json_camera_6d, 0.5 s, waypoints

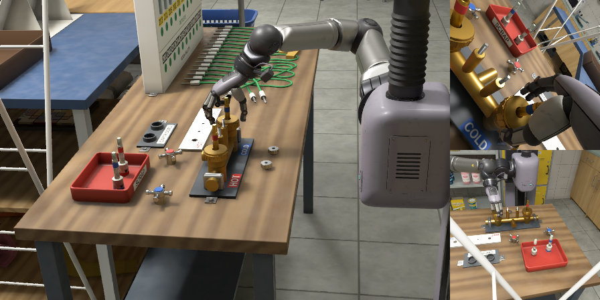R 6 -74 1513, 7 90 44, -100 6 4, 58, tips 13 4 104, 20 75 105, 6 74 105, -9 34 55. Base. Camera 1495, -6 -89 -44
{"arm": {"position": [0.006, -0.074, 1.513], "rotation": [-0.014, 0.440, -0.898, -0.997, 0.060, 0.045], "gripper": 0.058, "thumb": [0.013, 0.004, 0.104], "index": [0.020, 0.075, 0.105], "middle": [0.006, 0.074, 0.105], "ring": [-0.009, 0.034, 0.055]}, "base": [0.000, 0.000, 0.000]}

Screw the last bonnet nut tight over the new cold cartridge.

{"arm": {"position": [0.006, -0.067, 1.520], "rotation": [0.761, 0.244, -0.601, -0.646, 0.367, -0.669], "gripper": 0.045, "thumb": [0.013, 0.010, 0.104], "index": [0.020, 0.069, 0.105], "middle": [0.006, 0.069, 0.105], "ring": [-0.009, 0.034, 0.055]}, "base": [0.000, 0.000, 0.000]}
